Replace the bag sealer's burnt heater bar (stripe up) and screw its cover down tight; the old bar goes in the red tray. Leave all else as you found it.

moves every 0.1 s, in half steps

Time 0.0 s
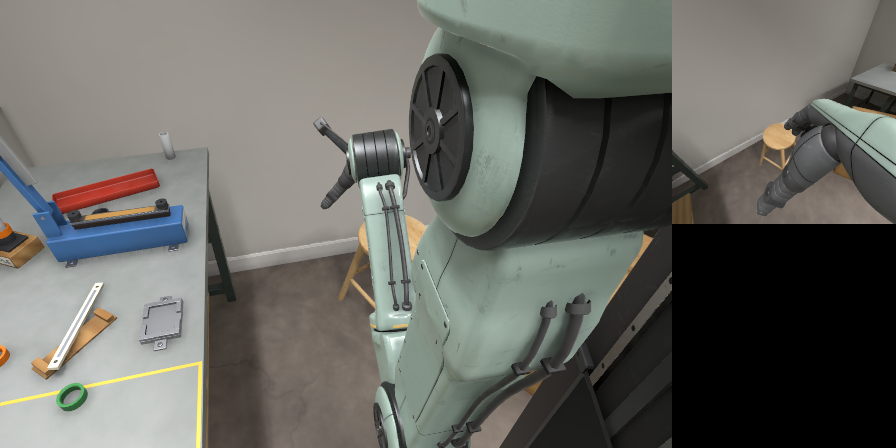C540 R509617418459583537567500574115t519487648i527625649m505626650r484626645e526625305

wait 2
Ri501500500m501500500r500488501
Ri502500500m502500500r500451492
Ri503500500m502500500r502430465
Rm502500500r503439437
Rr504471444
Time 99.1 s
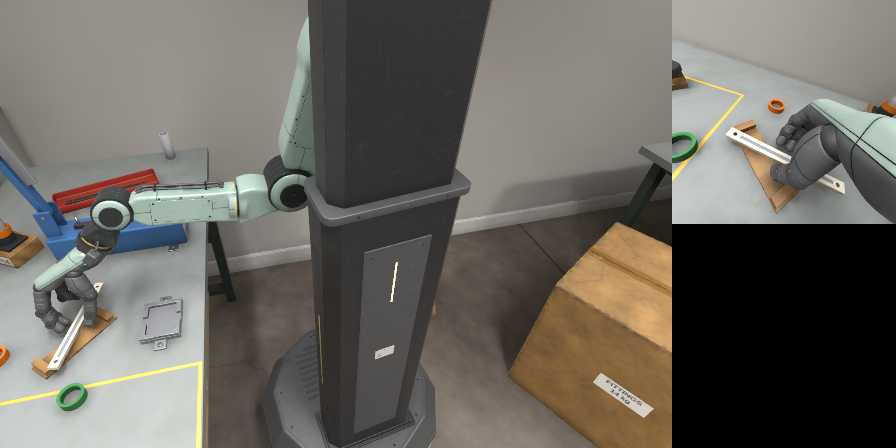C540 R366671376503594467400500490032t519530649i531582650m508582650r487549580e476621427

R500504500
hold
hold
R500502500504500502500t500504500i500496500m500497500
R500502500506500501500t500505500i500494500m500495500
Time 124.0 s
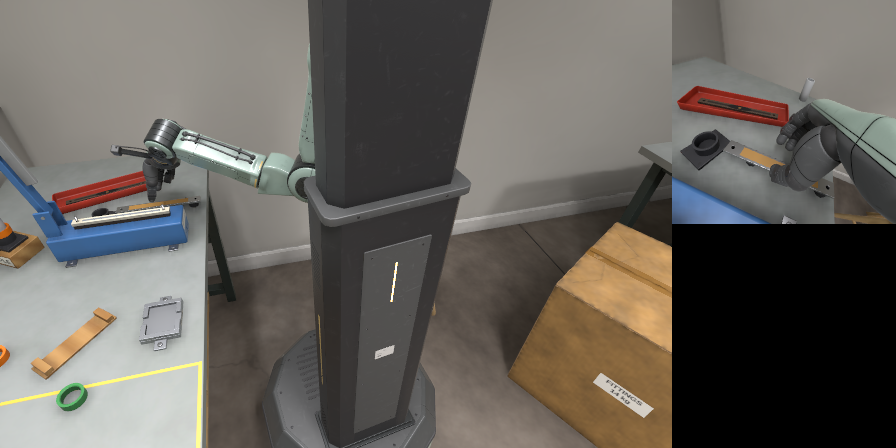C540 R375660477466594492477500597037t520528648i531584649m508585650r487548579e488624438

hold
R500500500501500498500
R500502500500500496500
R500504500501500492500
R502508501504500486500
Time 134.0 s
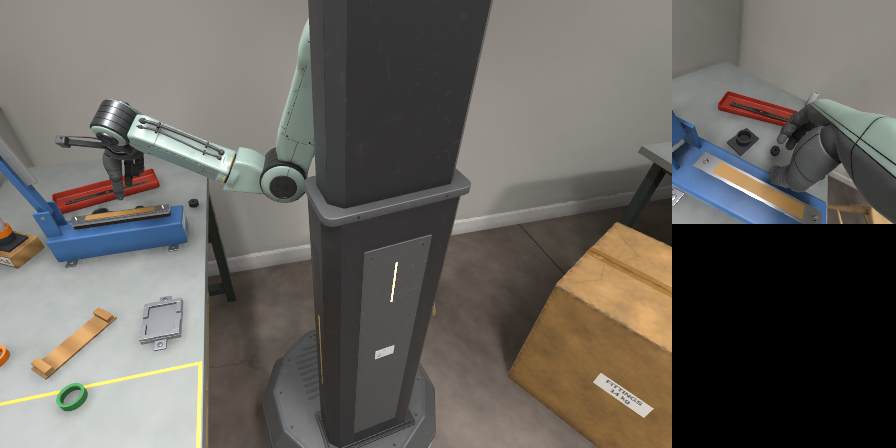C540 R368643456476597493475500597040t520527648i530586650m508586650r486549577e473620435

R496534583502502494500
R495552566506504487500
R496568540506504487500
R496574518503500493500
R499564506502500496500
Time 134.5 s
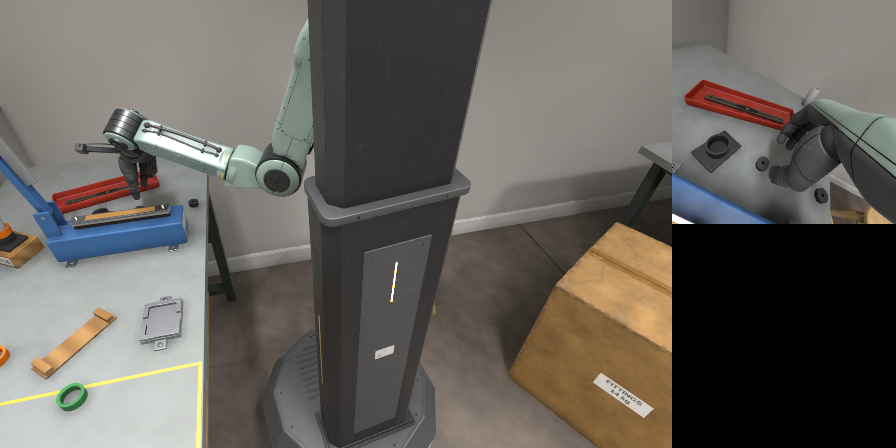C540 R367658474483598495477501597040t520527648i530586650m508586650r486548580e472619439

R501546503
R500524500
R501508498
R501502498
hold
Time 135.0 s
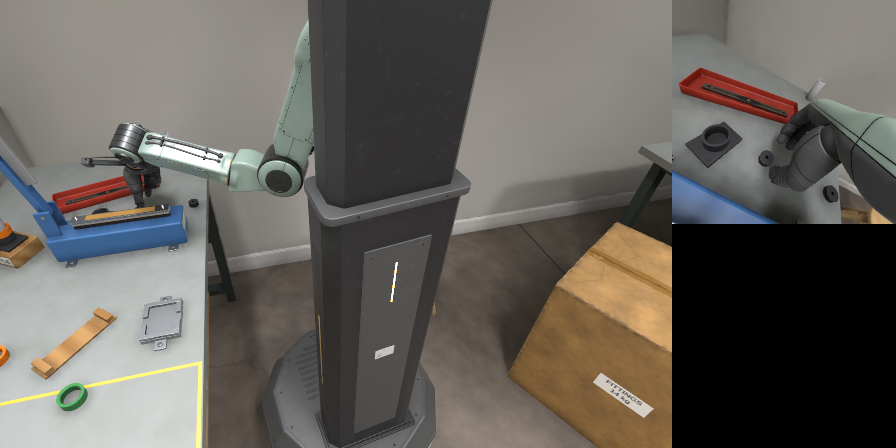C540 R367664475483599496478500597040t520527648i530586650m508586650r486548580e472620439

hold
R496500500502500496500t500501500i500499500m500499500
R490502498501500492500t500504500m500498500
R483506495504500486500t500501500m500499500
R479512493504500480500
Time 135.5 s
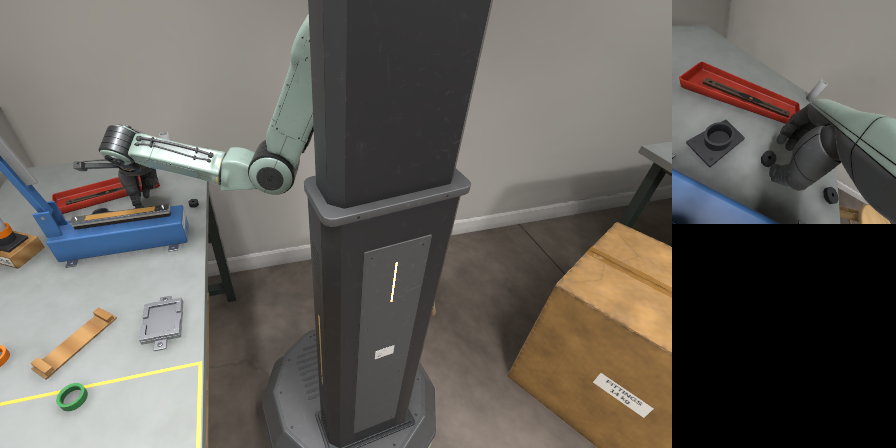C540 R365666474491600498478500597037t520529648i530585650m508585650r486548580e467618439

R481516494504500482500
R486520496504500486500
R494524498
R498524499501500498500
R500520500
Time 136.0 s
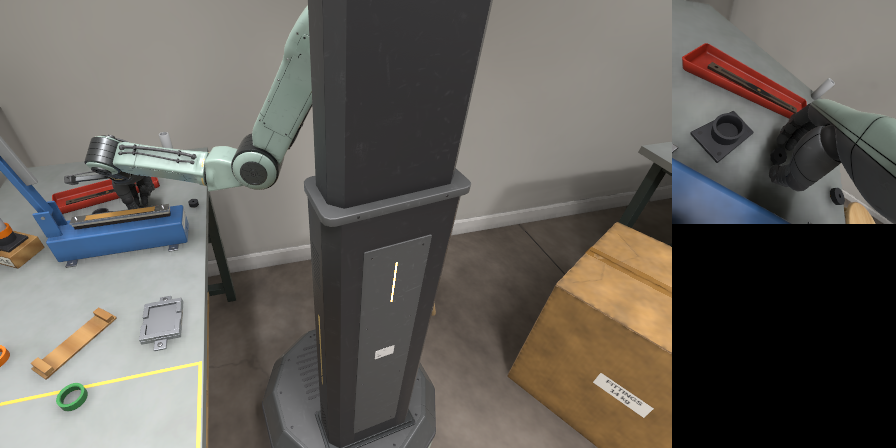C540 R363671473500600500478500597038t520528648i530585650m508585650r486548580e459614438

R500512500
R500508500
hold
hold
R502498501
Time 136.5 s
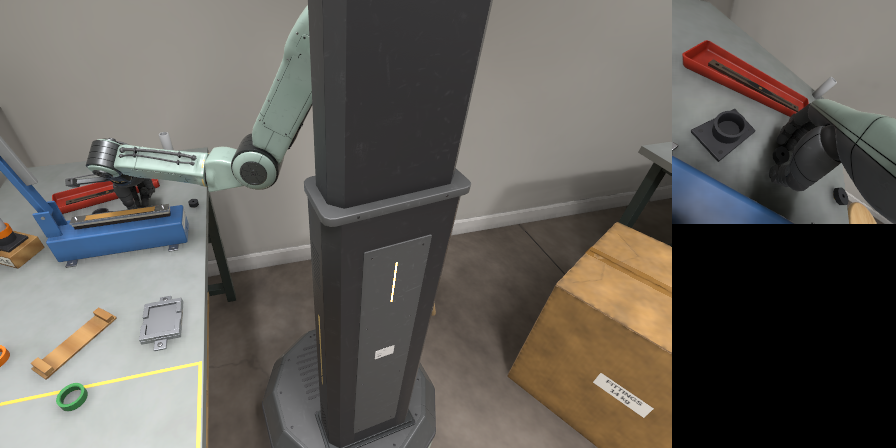C540 R362673473500600500478500597038t520528648i530585650m508585650r486548580e459614438

hold
Rt500501500i500499500m500498500
R500500500500498500500t500504500i500496500m500495500
R500500500500496500500i500496500
R500500500500496500500t500504500i500496500m500495500
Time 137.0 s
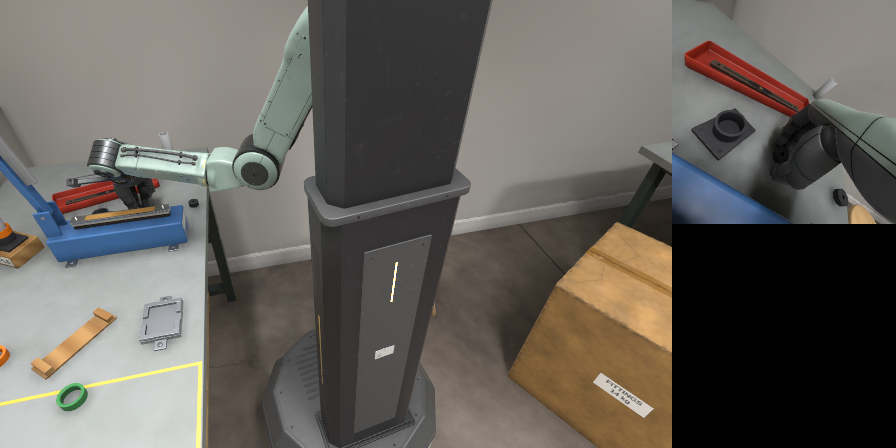C540 R363673473500600500476500597031t520531648i530582650m508581650r486548580e460615438

R500500500500496500500t500504500i500496500m500495500
R500500500500496500500i500496500m500495500
R500500500500494500500t500504500i500496500m500495500
Rt500504500i500496500m500495500
R500500500500496500500t499499500i500495500m500500499
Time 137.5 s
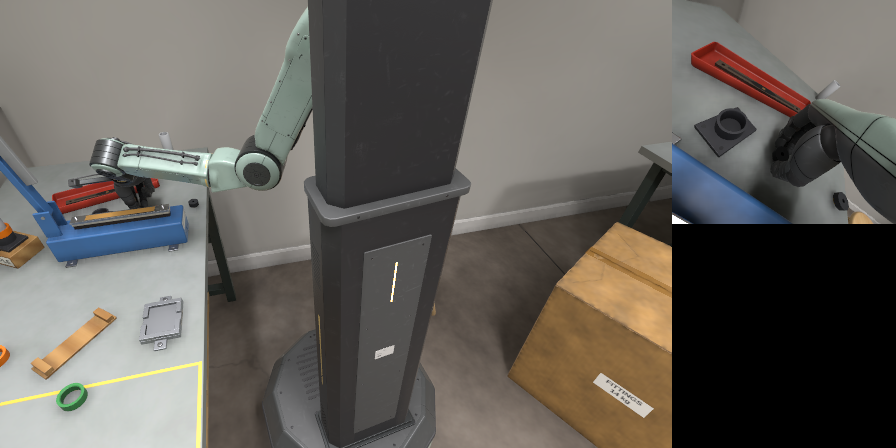C540 R362673473500600500472500596022t520535649i530576650m508575650r486548580e461615438

R500500500500496500500i500495500m500500499
R502498501500496500500t500504499i500499500m500497499
R502488501t501512498i500498499m500494499r500500498
R500472500r500500496
R500448500t501512497i499496498m499494498
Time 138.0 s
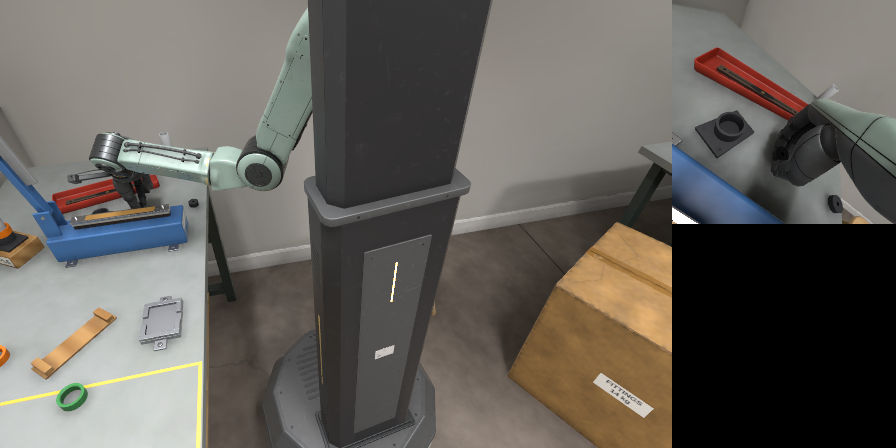C540 R363668473500600500469500595019t520536649i531575650m509574650r486548577e462615439

R499428497499498502500t501512497i499495498m499493497r500500496
R495414487497496507500t501513496r500500497
R490410474495494511500t502514496i499494498m500491496r500500497
R479420454494490515500t502515496i499493498r500501497
R467438435492486518500t502515496r500501497
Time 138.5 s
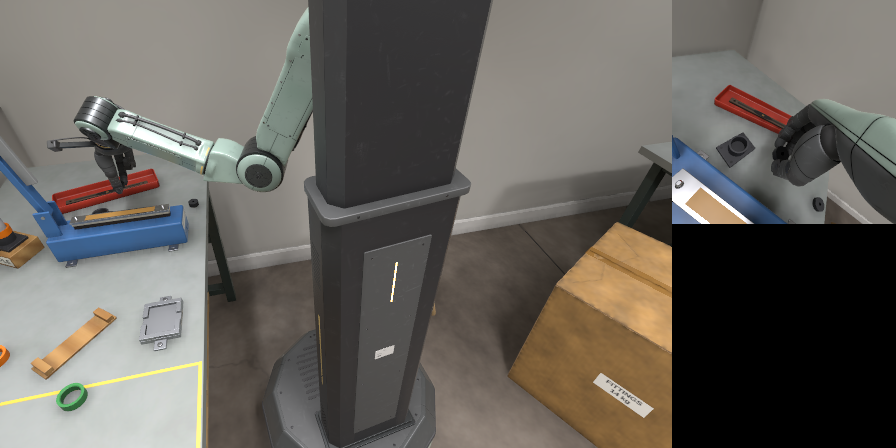C540 R358646465490599496463500593018t520537648i531574650m508574650r486549572e462615437

R457462418494482513500r500501497
R452482409498480506500r500501497
R450494410503482493500
R454500419509484484500
R464502437510486482500r500502499
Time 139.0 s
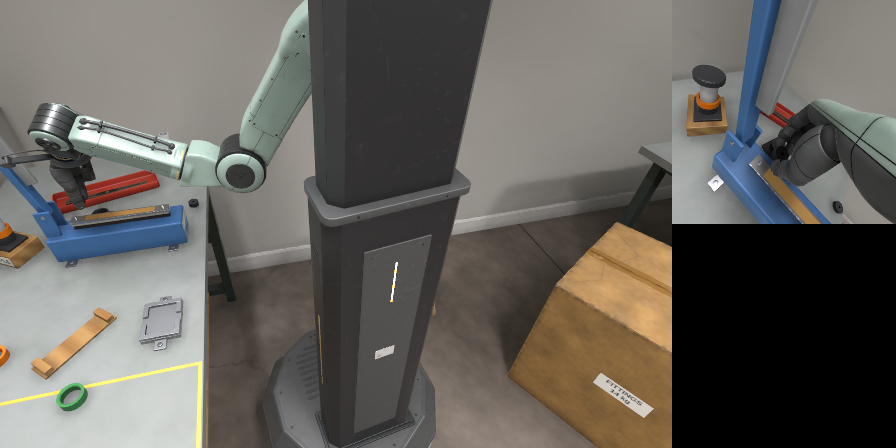C540 R346643442495600497448500586018t520537649i531574650m508573650r486550569e452610430

R477508457508490486500
R487514479503496493500
R497518492
R500510500500500500500
hold
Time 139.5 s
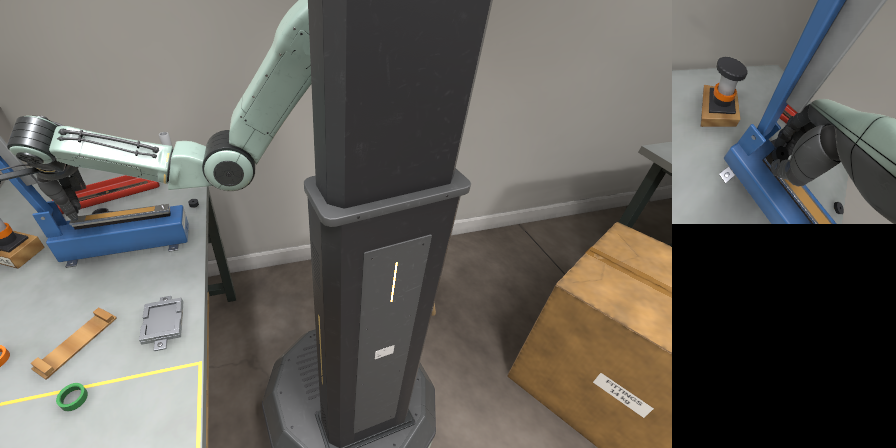C540 R344646438500600500446500584018t520537649i531574650m508573650r486552568e447607427

hold
hold
R502504501
R501506503
R501510503
R500512500
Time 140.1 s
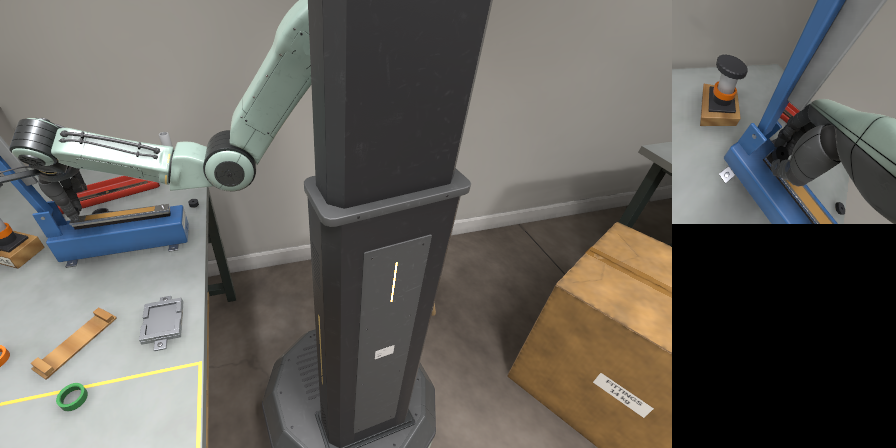C540 R344647438500600500446500584018t520537649i531574650m508573650r486552568e448607427

R501510498500506500500
R500506500500518500500
R500504500500544500500
R500504500500568500500
R498502499500570500500
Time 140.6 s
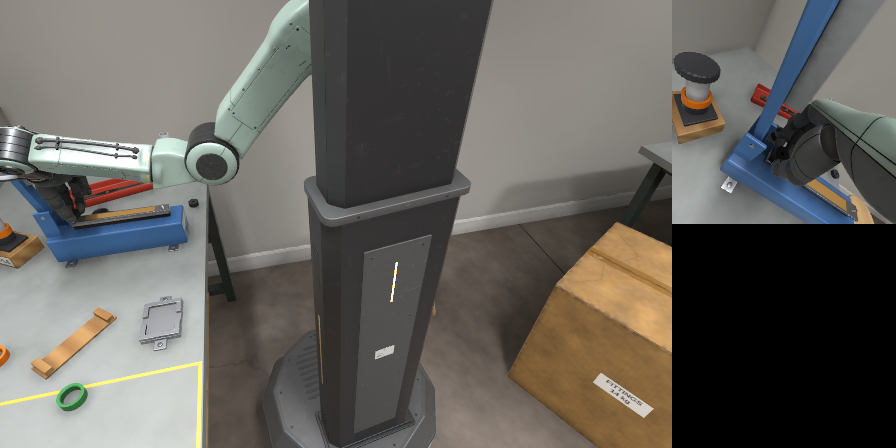C540 R344648438499600500481500598018t520537649i531574649m508573649r486552568e440601424

R498502499501564498500
R500502500499558497500
R499502502498546499500
R499500502500532500500
R500496500500518500500
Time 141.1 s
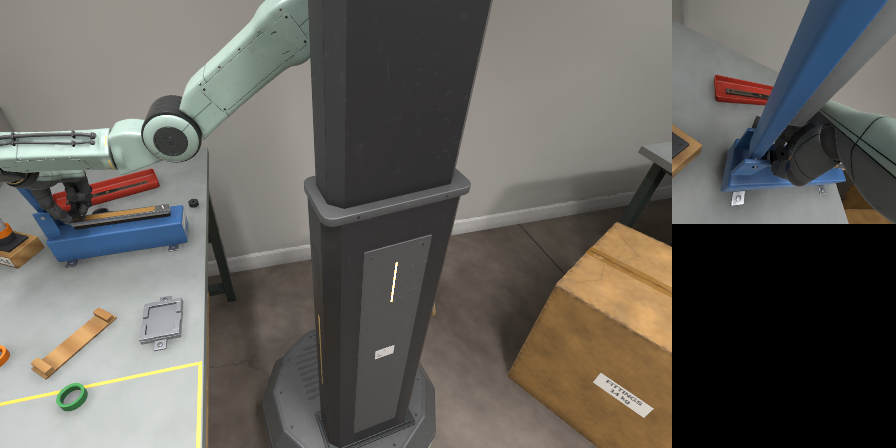C540 R344648438500600500525500597018t520537649i531574649m508573649r486552568e426586421

R499492502
R499492502
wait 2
R499494502500498500500t502509498i499496499m500495498
R500494500499496502500t500501500i500499500m500499500
R502494501501496503500t500499500i500501500m500501500
